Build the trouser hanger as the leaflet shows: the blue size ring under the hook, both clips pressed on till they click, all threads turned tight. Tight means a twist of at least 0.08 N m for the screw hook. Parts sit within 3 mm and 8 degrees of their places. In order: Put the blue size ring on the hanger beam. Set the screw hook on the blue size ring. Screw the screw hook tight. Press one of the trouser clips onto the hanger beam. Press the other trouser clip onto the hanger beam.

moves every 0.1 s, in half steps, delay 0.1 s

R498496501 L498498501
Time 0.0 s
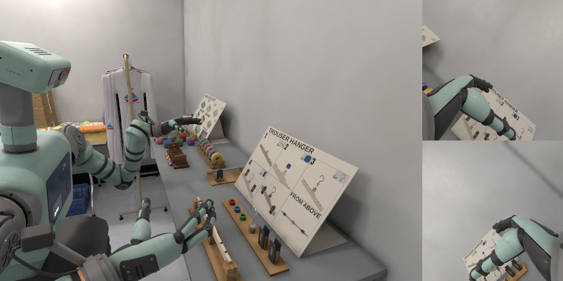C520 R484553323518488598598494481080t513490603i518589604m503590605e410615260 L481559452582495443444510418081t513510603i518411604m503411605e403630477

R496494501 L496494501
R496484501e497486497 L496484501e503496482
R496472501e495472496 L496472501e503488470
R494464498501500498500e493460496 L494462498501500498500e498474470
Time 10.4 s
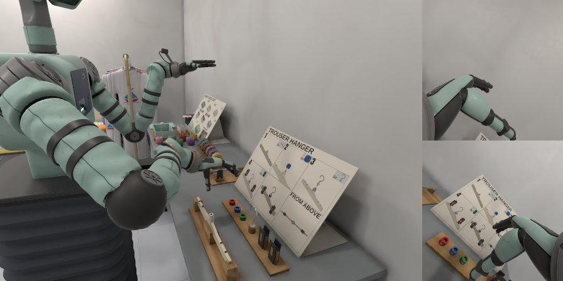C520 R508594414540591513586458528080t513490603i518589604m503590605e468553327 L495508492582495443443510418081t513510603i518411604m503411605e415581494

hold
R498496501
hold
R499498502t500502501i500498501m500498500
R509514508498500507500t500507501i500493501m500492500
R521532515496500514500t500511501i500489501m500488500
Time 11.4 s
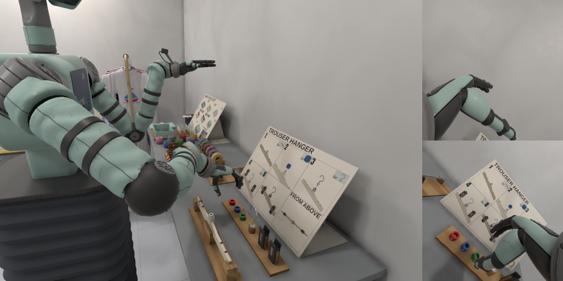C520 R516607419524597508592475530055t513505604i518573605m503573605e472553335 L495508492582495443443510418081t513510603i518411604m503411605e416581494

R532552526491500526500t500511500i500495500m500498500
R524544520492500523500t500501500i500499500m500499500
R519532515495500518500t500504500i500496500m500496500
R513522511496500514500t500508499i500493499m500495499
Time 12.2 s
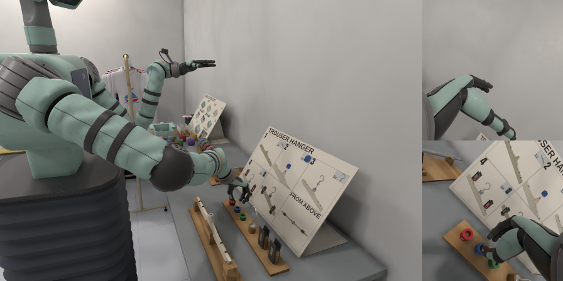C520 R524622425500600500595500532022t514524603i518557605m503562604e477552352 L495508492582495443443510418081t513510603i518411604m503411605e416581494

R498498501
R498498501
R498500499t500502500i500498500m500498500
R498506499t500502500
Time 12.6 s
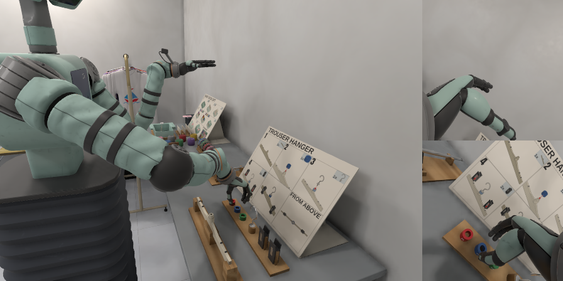C520 R524622425500600500595500532035t513515605i518563605m503563605e477552352 L495508492582495443443510418081t513510603i518411604m503411605e415581494

R498512499
R498516499
R498518499
R498518501
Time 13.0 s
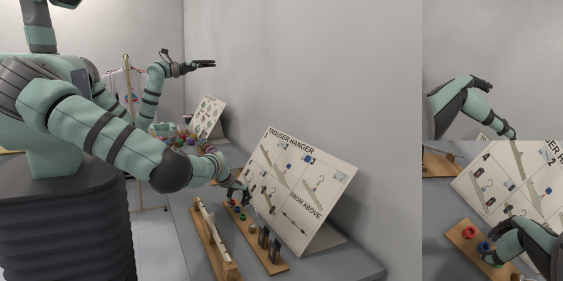C520 R524625425500600500595500532031t513517605i518561605m504561605e476553353 L495508492582495443443510418081t513510603i518411604m503411605e415581494

R498514501
R499508498
R499504498
R498502499
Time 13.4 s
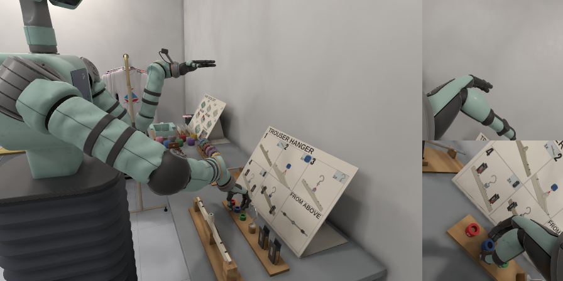C520 R524629425500600500595500532031t513517605i518561605m504561605e475555354 L495508492582495443443510418081t513510603i518411604m503411605e415581494

hold
hold
R498496501t500502500i500497500m500498500
Rt500505500i500495500m500495500
Ri500495500
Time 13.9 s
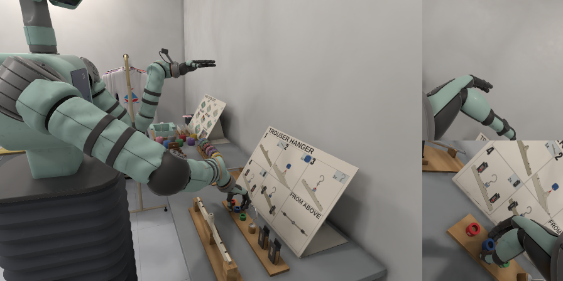C520 R524629425500600500595500532029t513518605i518560605m504560605e475556354 L495508492582495443443510418081t513510603i518411604m503411605e415581494

Rt500505500i500495500m500495500
Rt500505500i500495500m500495500
Rt500504500i500494500m500495500
Rt500499500i500494500m499500500
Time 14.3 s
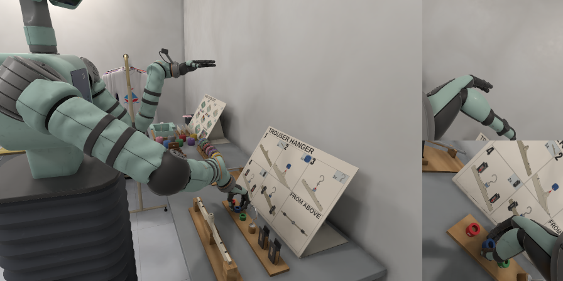C520 R524629425500600500595500532018t513523605i518554606m504555605e475556354 L495508492582495443443510418081t513510603i518411604m503411605e415581494

Rt500505499i500497499m500499500
Rt501512497i500495498m500498499
hold
Rt501509498i500496499
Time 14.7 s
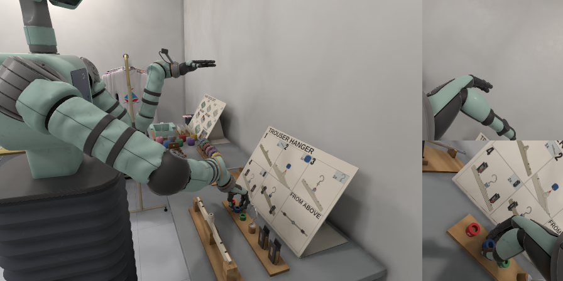C520 R524629425500600500595500532016t513524605i518552606m503554605e475556354 L495508492582495443443510418081t513510603i518411604m503411605e415581494

Rt501509498i499495498m500497499
hold
hold
R498482499t501509497e508486500
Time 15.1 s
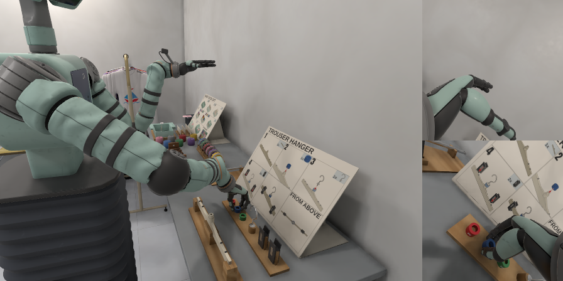C520 R524629425500600500595500532016t513525605i518553605m503554605e475556354 L495508492582495443443510418081t513510603i518411604m503411605e415581494

R495464497
R487448485
R477440469
R463438452498500501500t501510497i500493498m501496498
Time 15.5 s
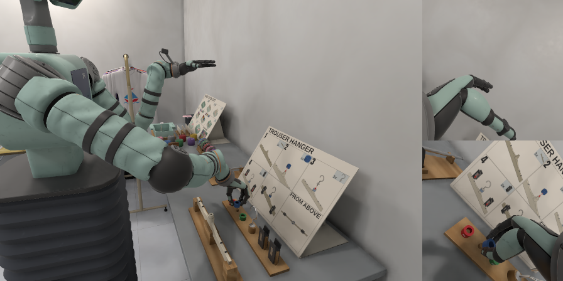C520 R522621423500600500595500532016t513525604i517553605m503554605e477552351 L495508492582495443443510418081t513510603i518411604m503411605e415580494

R453438439t501512496i500492497
R450438433i500491497
R450440433m500495498
R450450433i499492498e484458430
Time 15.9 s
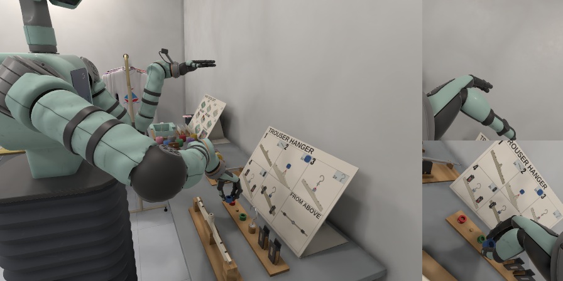C520 R513608410500600500595500532015t513525604i518552605m504554605e475545334 L495508492582495443443510418081t513510603i518411604m503411605e415581494

R450462435e479462433
R451484437e470476440
R454502440e466488447
R469512459500502500500e476496467
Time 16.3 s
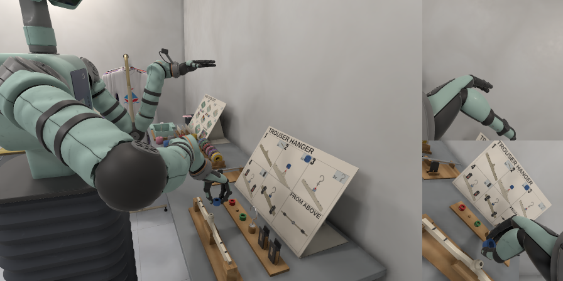C520 R502602396500600500595500532015t513525604i518552605m503554605e470538319 L495508492582495443443510418081t513510603i518411604m503411605e416581494

R484518482
R494516495
R498510501498500501500
R498504501
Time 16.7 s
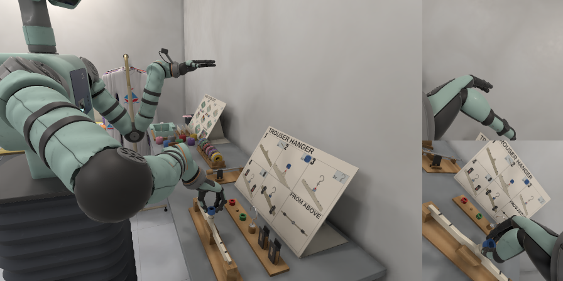C520 R499606392500600500595500531015t513525604i518552605m503554605e466538315 L495508492582495443443510418081t513510603i518411604m503411605e415581494

hold
hold
hold
R496496501
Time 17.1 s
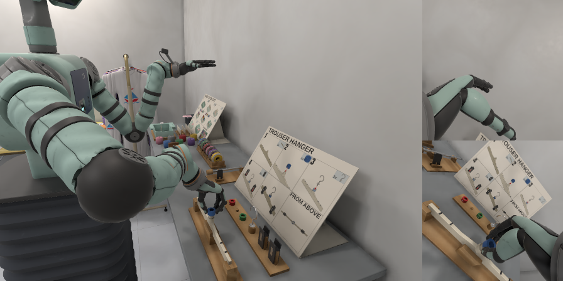C520 R499606392500600499595500531015t513525604i518552605m503554605e466539315 L495508492582495443443510418081t513510603i518411604m503411605e415581494

R495496504
hold
hold
hold
hold
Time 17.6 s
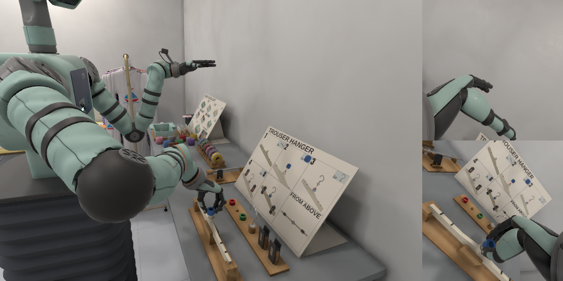C520 R499606392500600499595500531015t513525604i518552605m503554605e466539315 L495508492582495443443510418081t513510603i518411604m503411605e415581494

R498498501
R498500501
R498502501
R498502501
R498502501
hold
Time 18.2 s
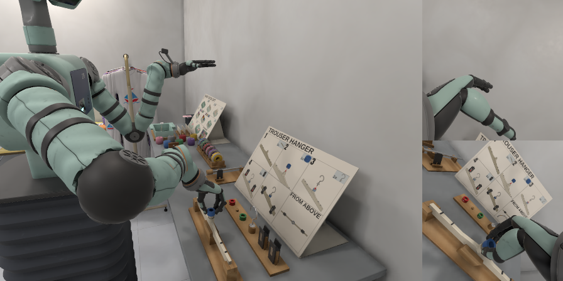C520 R499607392500600499595500531015t513525604i518552605m503554605e466540315 L495508492582495443443510418081t513510603i518411604m503411605e415581494

R498500501
hold
hold
hold
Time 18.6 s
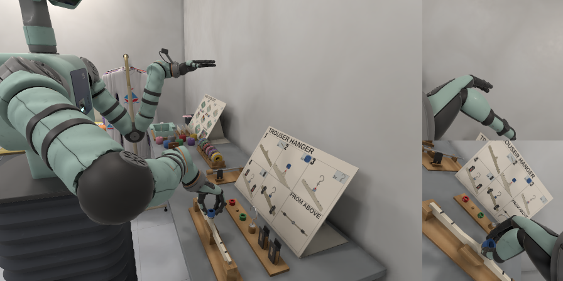C520 R499608392500600499595500531015t513525604i518552605m503554605e466540315 L495508492582495443443510418081t513510603i518411604m503411605e415581494

R496500501
R496504501
R498504501
R498504501
hold
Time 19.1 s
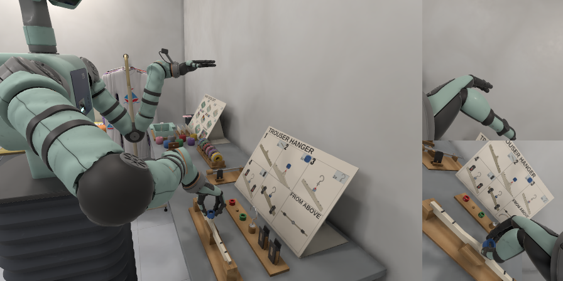C520 R499609393500600499595500531015t513525604i518552605m503554605e466541315 L495508492582495443443510418081t513510603i518411604m503411605e415581494

hold
hold
Rt501506499i500496499m500498500
Rt500501500i500499500m500499500
Rt500499500i500501500m500501500
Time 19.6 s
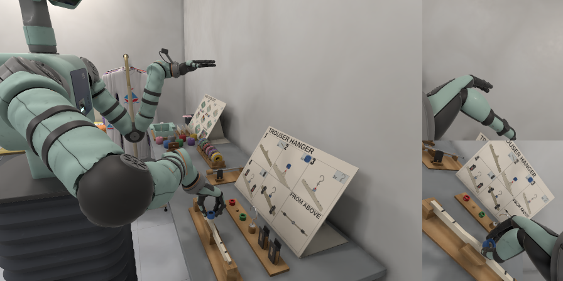C520 R499609393500600499595500531016t513525604i518552606m503554605e466541315 L495508492582495443443510418081t513510603i518411604m503411605e415581494

Rt500499500i500502500m500502500
Rt500498500i500502500m500503500
Rt500498500i500503500m500503500
Rt500492500i500509500m500507500
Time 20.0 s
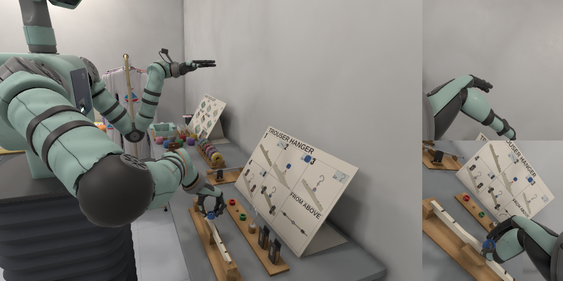C520 R499609393500600499595500531020t513523604i518555606m503557605e466541315 L495508492582495443443510418081t513510603i518411604m503411605e415581494

Rt500493500
hold
hold
hold
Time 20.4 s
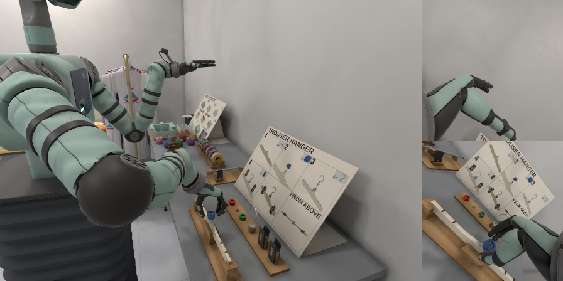C520 R499609393500600499595500531035t513516604i518563606m503563605e466541315 L495508492582495443443510418081t513510603i518411604m503411605e415581494

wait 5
R498488501
R498470501
R498458501
R496458501
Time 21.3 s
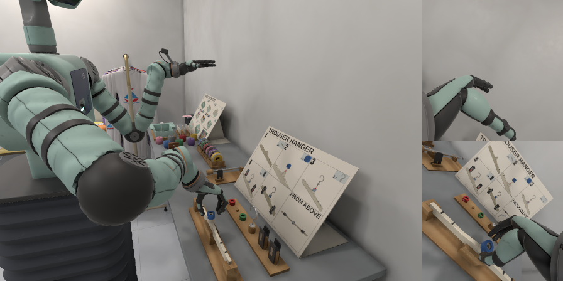C520 R499607393500600500595500531035t513515604i518563606m503563605e466540315 L495508492582495443443510418081t513510603i518411604m503411605e415581494

R498468501
R498482501
hold
hold
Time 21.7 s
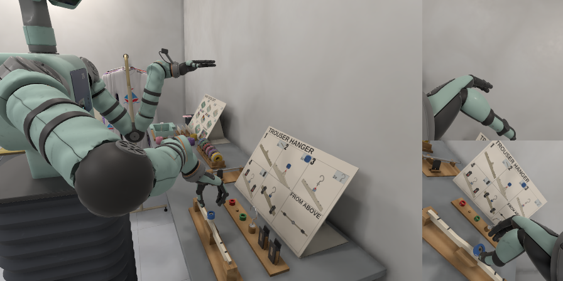C520 R499600393500600499595500531035t513515604i518563606m503563605e467536314 L495508492582495443443510418081t513510603i518411604m503411605e415581494

hold
Rt500499500i500502500
Rt500493501i499508501m500492496
Rt500485501i497517500m501481483
Rt500478500i495520499m502475467
Rt500481498i496517497m502483464
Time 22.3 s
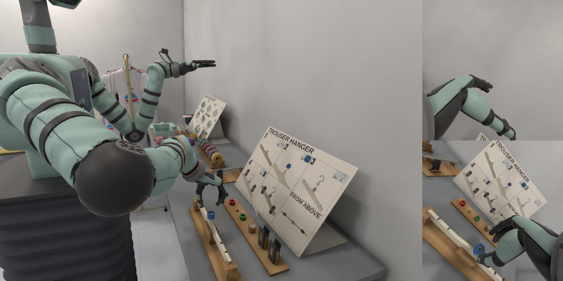C520 R499600393500600499595500531041t512509605i517572607m503554599e467536314 L495508492582495443443510418081t513510603i518411604m503411605e415581494

Rm501492478
hold
Rm500500496
hold
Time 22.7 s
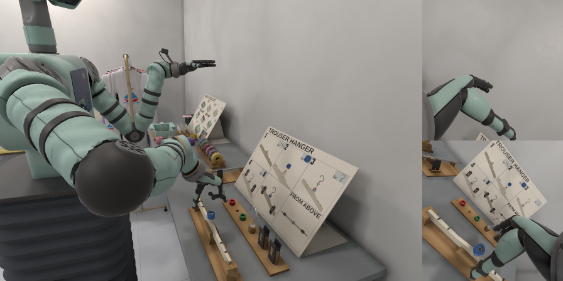C520 R499600393500600499595500531058t512491604i513587605m505536566e467536314 L495508492582495443443510418081t513510603i518411604m503411605e415581494

hold
R513494502502500493500t501507501i500495501
R533492505504500486500t501511497i500490494
R548492507507500481500t500514491i500489491
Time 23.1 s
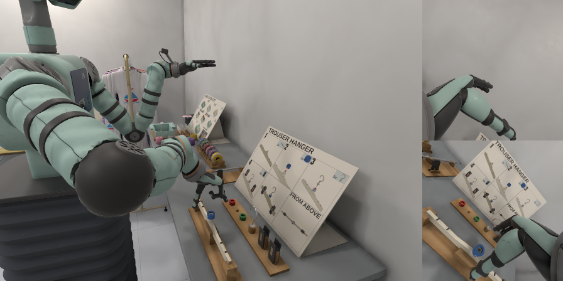C520 R500600393502600500595498531056t513492604i513585605m505537563e467536314 L495508492582495443443510418081t513510603i518411604m503411605e415581494

R555492511510498476500t500512487i500492488e502508506
R557494511509498474500t500511490i500492490
R555496509508500477500t500511494i500490494
R548500509507502479500t501510497i501490497
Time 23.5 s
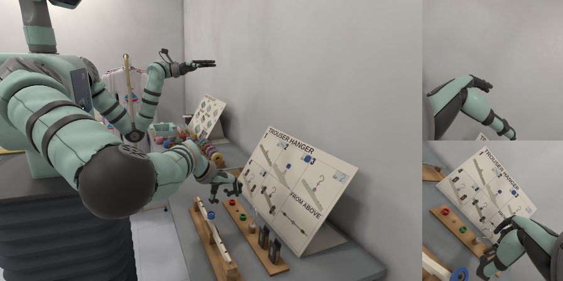C520 R513599395518598506593481531032t513509593i513570594m505537563e467538315 L495508492582495443443510418081t513510603i518411604m503411605e415580494

R542502509506502484500t501510499i501491499
R540506507504502486500t501509500i501495500
R538508508504502486500i501495500
R538508508504502486500t500499500i500499500e506518519
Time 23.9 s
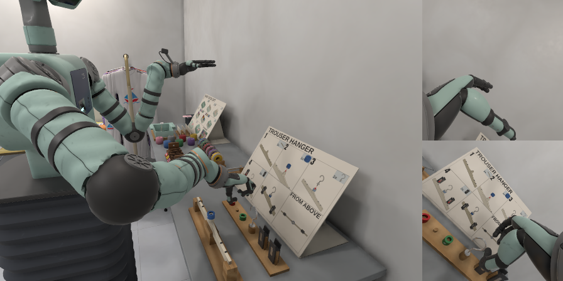C520 R524600397529595510591469529014t514521591i514559591m505537563e467543318 L495508492582495443443510418081t513510603i518411604m503411605e415581494

R535508507504502486500t499496499i500495499m500500499e506516519
R531506506503502489500t500499499i500498500
R522504504502502491500t500499500i500499500
R511500503t500504499i500497499m500500499
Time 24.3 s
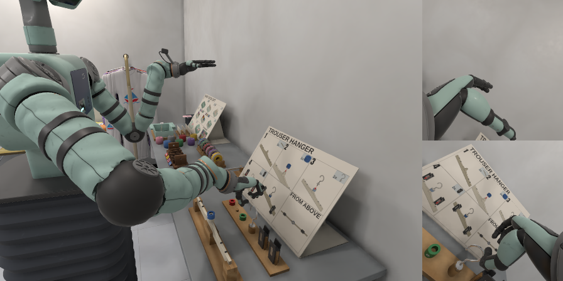C520 R532603398538592512588460526013t514520590i515555591m505537562e468546322 L495508492582495443443510418081t513510603i518411604m503411605e415580494

Rt500503500i500499500m500500501
Ri500498499m500500501
Ri500501501
R496498499i500499501
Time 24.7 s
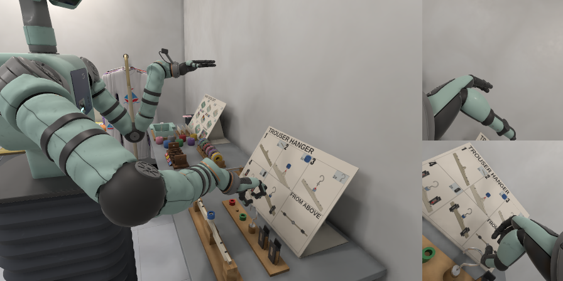C520 R534603398540591512587458526009t514524590i515554591m505536562e468547323 L495508492582495443443510418081t513510603i518411604m503411605e415581494

R498504499i500499500
R498510501501500498500t501503499i501496499m500500498
R496516501501498498500t501500500i500499500m500501500
R496518501t500503499i500497499m500500499
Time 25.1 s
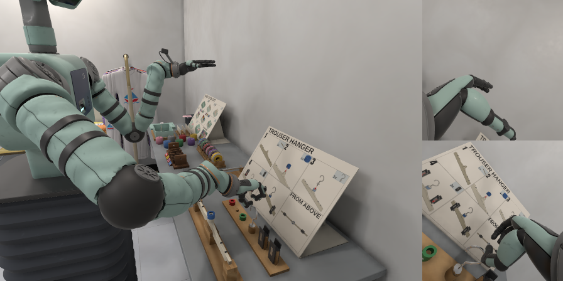C520 R534605398541591512587458526006t514525590i515552591m505537561e468549323 L495508492582495443443510418081t513510603i518411604m503411605e415581494

R496518501t500500501i500501501m500500501
R498516499
R498510499t500500501
R498506501
